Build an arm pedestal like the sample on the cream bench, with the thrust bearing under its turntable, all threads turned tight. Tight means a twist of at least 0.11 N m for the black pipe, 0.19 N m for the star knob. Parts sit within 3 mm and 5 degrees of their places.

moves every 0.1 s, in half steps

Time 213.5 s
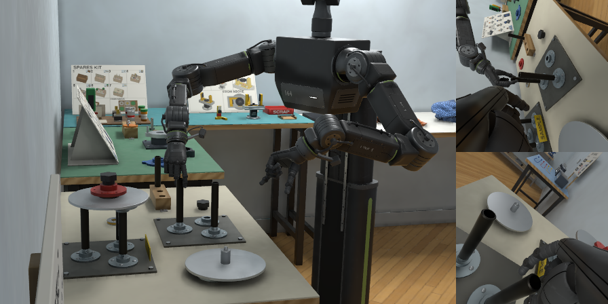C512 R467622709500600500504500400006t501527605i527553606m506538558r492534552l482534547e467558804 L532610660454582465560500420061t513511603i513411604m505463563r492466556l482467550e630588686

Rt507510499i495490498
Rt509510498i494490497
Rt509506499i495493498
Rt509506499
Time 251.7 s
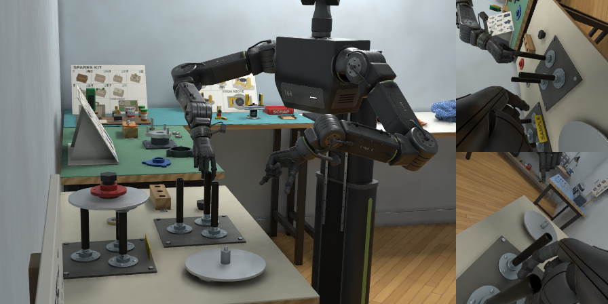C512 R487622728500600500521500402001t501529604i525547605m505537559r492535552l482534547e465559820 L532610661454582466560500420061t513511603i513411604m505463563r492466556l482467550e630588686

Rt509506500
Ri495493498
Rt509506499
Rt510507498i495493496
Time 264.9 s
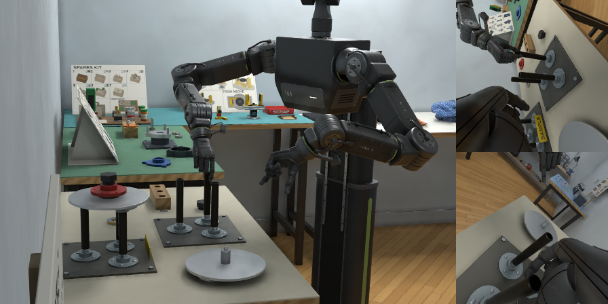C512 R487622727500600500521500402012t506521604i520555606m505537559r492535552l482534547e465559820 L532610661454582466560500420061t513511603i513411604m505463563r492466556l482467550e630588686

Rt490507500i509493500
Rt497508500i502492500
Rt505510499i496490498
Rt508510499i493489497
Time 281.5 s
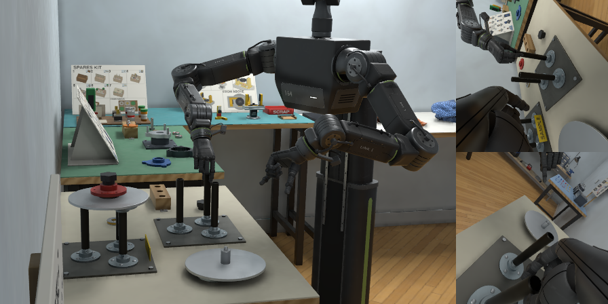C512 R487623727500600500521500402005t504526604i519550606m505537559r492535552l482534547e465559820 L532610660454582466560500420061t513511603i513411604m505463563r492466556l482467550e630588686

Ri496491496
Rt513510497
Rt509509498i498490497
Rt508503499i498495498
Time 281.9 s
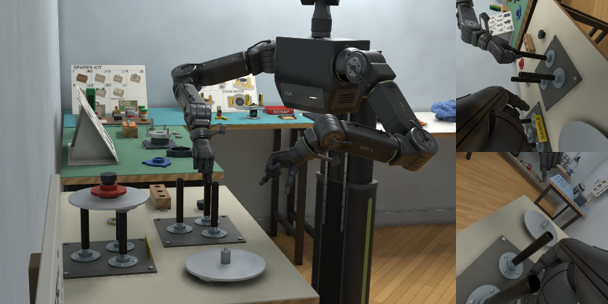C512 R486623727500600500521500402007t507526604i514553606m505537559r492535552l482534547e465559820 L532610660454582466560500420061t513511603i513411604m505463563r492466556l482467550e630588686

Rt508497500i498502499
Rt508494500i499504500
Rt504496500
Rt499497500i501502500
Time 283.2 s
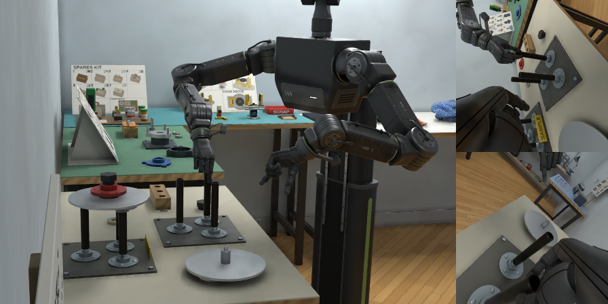C512 R487623728500600500521500402009t512524605i513555606m505537563r492534555l482533550e465559820 L532610660454582466560500420061t513511603i513411604m505463563r492466556l482467550e630588686

R502500504t501509498i501490497m500500499
Rt502519493i503479492m500500497r500500498l500500498
Rt504528487i506470485
R501500502500514500500t503522491i505475489m500500497r500500497l501500498
R501498502500532500500t501513496i503484495m500500497l501500498
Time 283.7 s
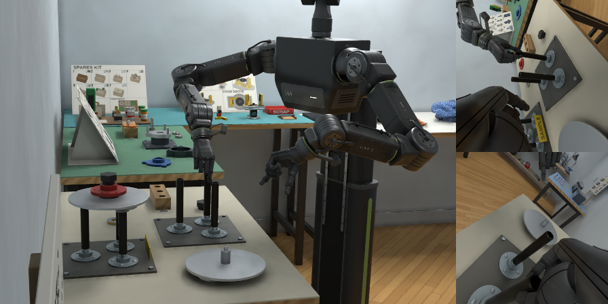C512 R487623727500600500517500401007t512525604i513553605m505537559r492534553l483533548e465560820 L532610660454582466560500420061t513511603i513411604m505463563r492466556l482467550e630588686

R501498502500546500500t501512496i502486495r500500498
R500498504500552500500t502513496m500500497r500500498l500500498
R502498504498554501500t504516495i503483494r500500498l500500498
R500498504498554501500t505519493i503480492m500500498r500500498
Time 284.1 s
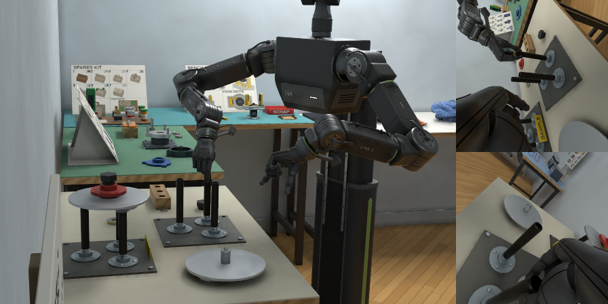C512 R487623727500600500487500401007t509525604i514553605m505537556r492533550l482533546e467564821 L532610660454582466560500420061t513511603i513411604m505463563r492466556l482467550e630588686

R499498503498554501500t507522492i504478491m500500498r500500498l500500498
R499498503500554500500t508524490i505475489m500500498r500501498
R500498504500554500500t510527489i506473487m500500498l500501499
R500498504501554502500t511529488i506473487m500501498l500501499
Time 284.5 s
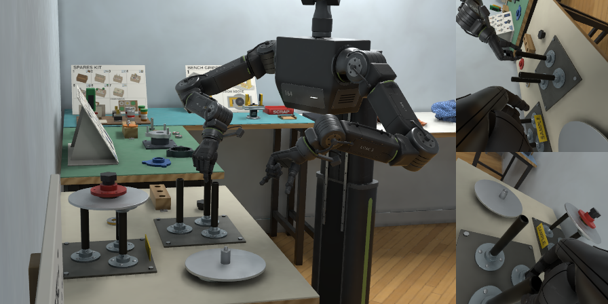C512 R487623727501600500456500410006t507526604i513552605m505537553r492534548l482534544e469570820 L532610660454582466560500420061t513511603i513411604m505463563r492466556l482467550e630588686

R500498504501554502500r500501499
R500498504501552502500t513529488l500501499e510514466
R499498507500540500500
R499498507t515529487r499501499
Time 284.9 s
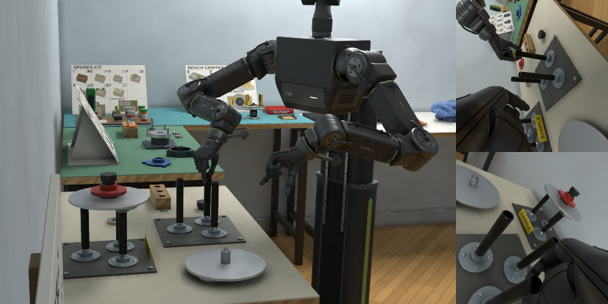C512 R487623727500600499433500425006t506526604i513552605m505538552r492535547l482535543e471574815 L532610660454582466560500420061t513511603i513411604m505463563r492466556l482467550e630588686

hold
hold
hold
R503478503t513525490i504477490e489474489 L488512492502492499500t500498501i500506502
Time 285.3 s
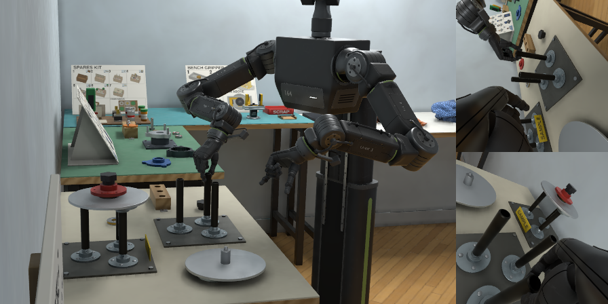C512 R487623727500600499432500427006t507526604i513552605m505538552r491536547l482535543e471574815 L532610660454582465560500420060t513511603i513411604m505463563r492466556l482467550e630588686

R504460505t506511497i502490497e480456489 L473528481504486498500t500493501i500511501
R500450506501494502500t500499500i499500500e475446493 L454546467505476496500t500488501i500515501
R496454512500488504500t499499500i499500500e478450505 L442558459505470496500t500488501i500511500
R486472528501478508500t499498500i500500499e481458532 L432566452505464496500i500504500
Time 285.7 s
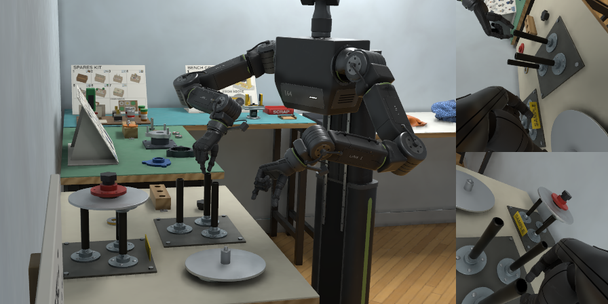C512 R486616729498600499435498424007t508525604i513553606m505538552r491536547l482535543e468566814 L524619654461584462571501429040t513498606i513427606m505463563r492466556l482467550e622592686

R470492543503470512500t500495500i500504499m500500502r500500501l500500501 L425570451505462496500t500496499i500502500
R458506554502464514500t502491500i499510500m500500503r500499503l500499503 L423570450505462496500t500497499
R454516562502460514500t504487500i500514500m500498507 L424568454504464494500t500496500i501511499m500500499r500500499l501500499
R453520565500458515500t504484500i500517500m500499506r500499505l501499504 L433562459505468496500t500502500i500501500l501500500
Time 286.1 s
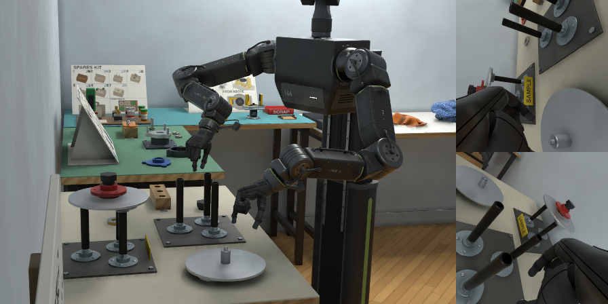C512 R479617737490599499453495412024t510514604i513565605m505537558r491535550l481534546e466561826 L511631645473587459584501447032t513493605i513434605m505463562r492466555l482467550e607596687

R455522564501456517500t503483500i500517500m500499506l500500503 L442556464503470497500t500500499i500501500
R454524562501456517500t501482500i500516500r500500503 L452546468503474497500t500499499i500494500
R454528562501456517500r500500502l500500501 L461538473501480497500i500497500m500500501
R453530563501456517500i500505500l501500501e511468567 L473522483501486497500
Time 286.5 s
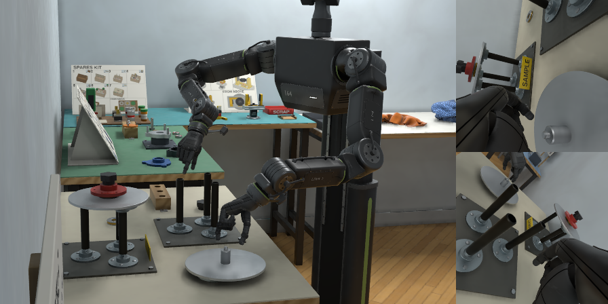C512 R470622748480598496479491403053t512494604i513584605m505536562r491534554l481534548e467557841 L503640639481588458591500459034t513493604i513429605m505463562r492466555l482467550e594596688

R454530562501456517500r500500502 L488510492
R454530562501458517500
R456530562500458515500l500499501
R456532562500456515500
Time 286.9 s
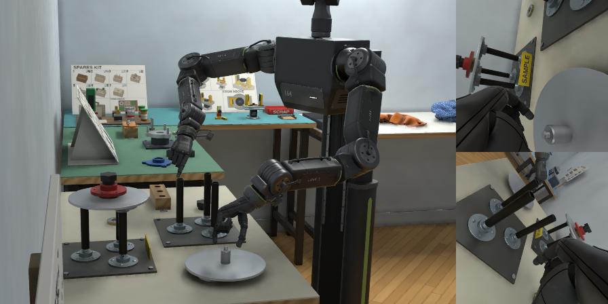C512 R462627759472596490506491401054t512494604i513585605m505536562r491534555l482533550e470552851 L502640639482589457592500461034t513493604i513429605m505463563r492466555l482467550e591596688

R456532562501456517500
R456532560501456517500
R454532560501458517500
R453532559501458517500
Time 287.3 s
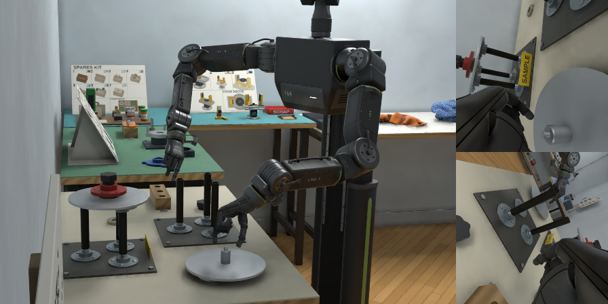C512 R454633769467592481532493406054t512494604i513585605m505536562r491534555l482533550e469545853 L502640639482588457592500461034t513493604i513429605m505463563r492466555l482467550e591596688

R453530559501460517500e485458463
R458528554502462516500e492484482 Le497498499
R467526551504466514500e497504493
R475524543505470511500e498510496
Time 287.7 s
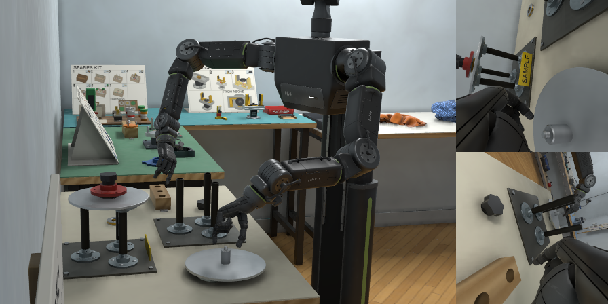C512 R447638777463589474553497415054t512494604i513585605m505536562r491534555l482533550e468540849 L502640639482588457592500461034t513493604i513429605m505463563r492466555l482467550e591596688

R480520534504476509500e500514500 Le494500502
R487512521e499512498
R494506511501494502500
hold
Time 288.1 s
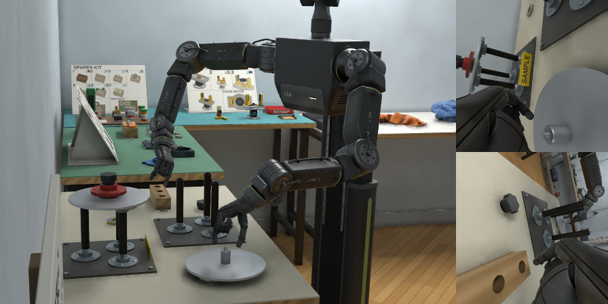C512 R444640781463588472560500420054t512494604i513585605m505536562r491534555l482533550e468542850 L502640639482589457592500461034t513493604i513429605m505463563r492466555l482467550e591597688

hold
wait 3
R504498498 L502500499
L501500497
hold
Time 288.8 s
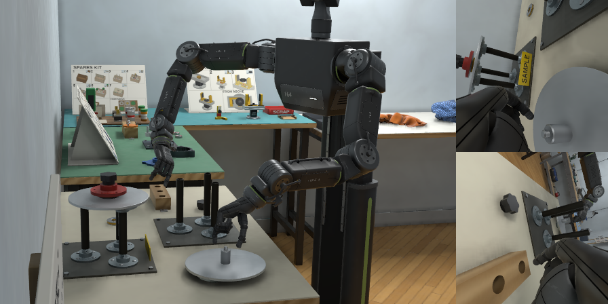C512 R444640781463588472560500420054t512494604i513585605m505536562r491534555l482533550e468542850 L502640638482589457592500461034t513493604i513429605m505463563r492466555l482467550e591597688

L502498499
hold
hold
L503512501t500494500i500505500
L502526499
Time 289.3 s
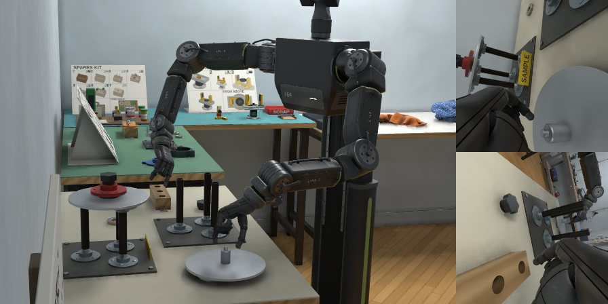C512 R444640781463588472560500420054t512494604i513585605m505536562r491534555l482533550e468542850 L502642638482588457592500461030t513490604i513431605m505463563r492466555l482467550e591597688

L500534500t500495500i500505500
L501534502t500496500i500505500
L501528502t500496500i500505500
L503524501i500505500
